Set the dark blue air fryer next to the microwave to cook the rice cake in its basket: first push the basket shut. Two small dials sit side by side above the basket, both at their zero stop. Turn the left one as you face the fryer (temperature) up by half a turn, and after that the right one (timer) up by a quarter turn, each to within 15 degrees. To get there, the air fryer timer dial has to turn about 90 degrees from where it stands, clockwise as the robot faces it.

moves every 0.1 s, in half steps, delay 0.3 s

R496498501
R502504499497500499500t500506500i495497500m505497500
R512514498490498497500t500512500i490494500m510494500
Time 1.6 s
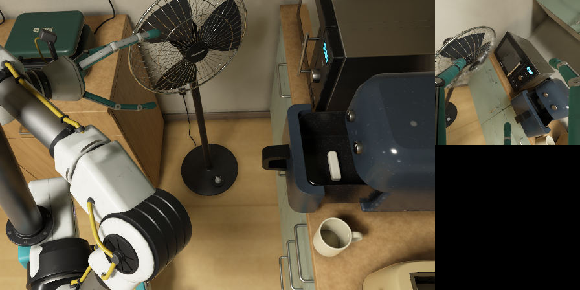C560 R448634381568540562570489430175t500404700i583548700m417548700e468610282

R528530495483496493500t500512500i490494500m510494500
R543544489476492492500t500511500i491495500m509495500
R556558485469490490500t500511500i490495500m510495500
R568570483462490488500t500511500i491495500m509495500
R574576481457490485500t500511500i491495500m509495500
R576580482454488484500t500511500i491494500m509494500
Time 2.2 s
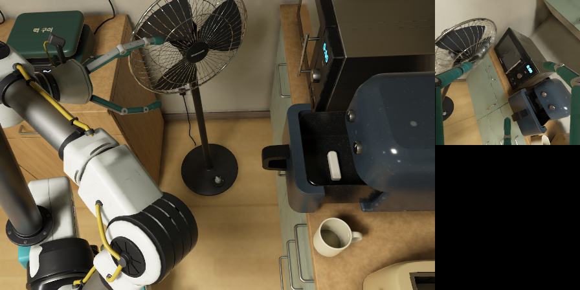C560 R452638380568542560571481432151t500419700i571541700m429541700e471612281

R576580480454488484500t500511500i491494500m509494500
R576580480455488486500t500511500i490494500m510494500
R576580482457488485500t500511500i490495500m510495500
R576582482457488485500t500511500i490495500m510495500
R576582482454488484500t500512500i490494500m510494500
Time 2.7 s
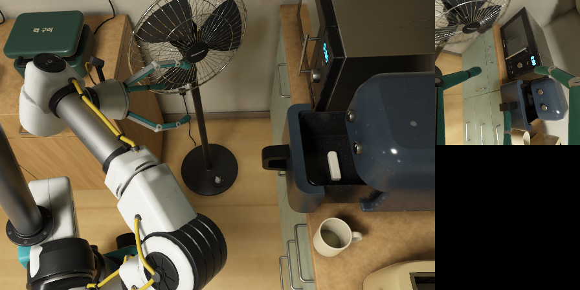C560 R467654376568552552573456447115t500438700i556532700m444532700e481620276

R577582479454488484500t500510500i490494500m510494500
R576582480454488484500t500505500i496497500m504497500
R576582482457488485500t500501500i499500500m501500500
R576582482457488485500t500508499i491495499m509495499
R576582482455488486500t500501500i498499500m502499500
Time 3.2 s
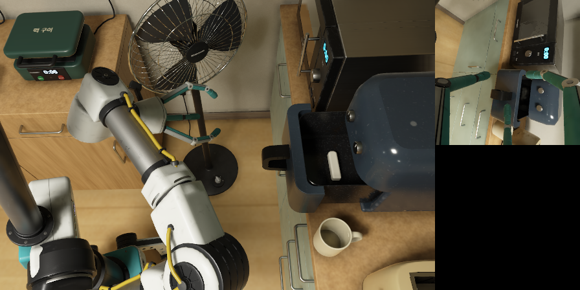C560 R484672371570559540571436471078t500456700i540523700m460523700e488627273

R572578481457490485500t500505499i492495499m508495499
R564572484461490486500t500496500i503502500m497501500
R552558486468492488500
R541544490476494492500
R525528493483496495500
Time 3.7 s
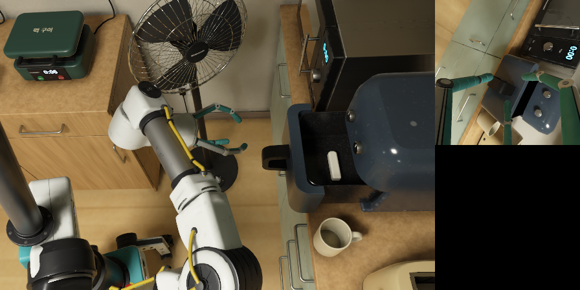C560 R500689366574562527565424499064t500461699i533519699m467519699e493633271

R512514498
hold
hold
hold
hold
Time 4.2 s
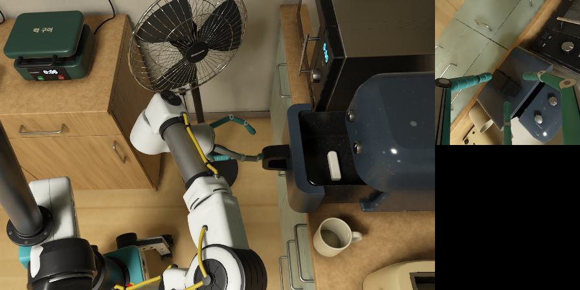C560 R509698363576562520560421515070t500459699i536521699m464520699e494636272

hold
R494496502
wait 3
R499498503
R507500502
R519504500
R535508498
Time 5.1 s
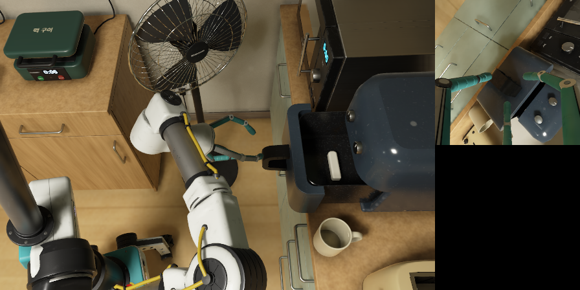C560 R509698363576562520560421515070t500459699i536521699m464520699e494636272

R550508497
R563506499
R574504500501498497500
R585502500501498496500
R592502502502498493500
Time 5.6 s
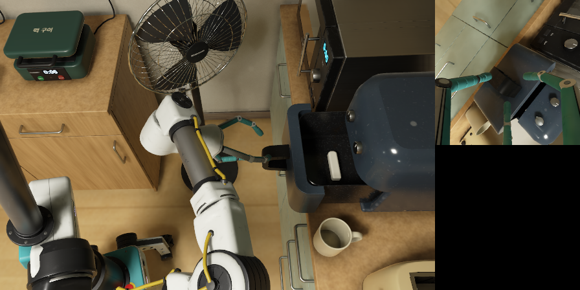C560 R515700363576562519560421515070t500459699i536521699m464520699e496638270

R600498501503500490500
R600500501502500489500t500501500
R600498501502500489500
R598498502502500489500
R592498502503500490500t500501500
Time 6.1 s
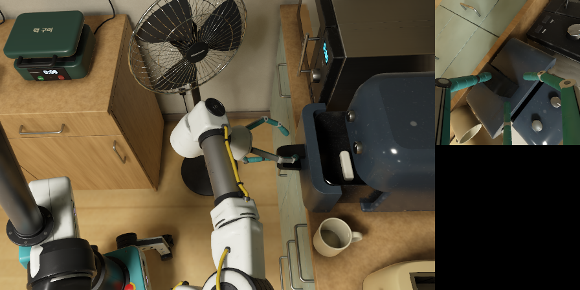C560 R534700363578559521557419515070t500458699i536521699m464520699e499642264

R583498501501500491500
R566498500t500502501
R551498501
R530498500
hold
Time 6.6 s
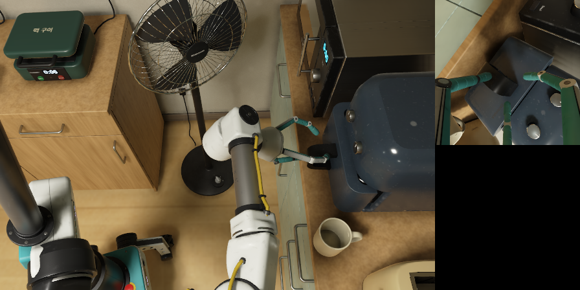C560 R553700363581554521552416514070t500458699i536521699m464520699e501646260

Rt500501500
hold
hold
R491486503500502489500t500501499i495497500m505498500
R479472507499506479500i491494500m509495500
R466452518499510466500t500509499i491495499m509495499
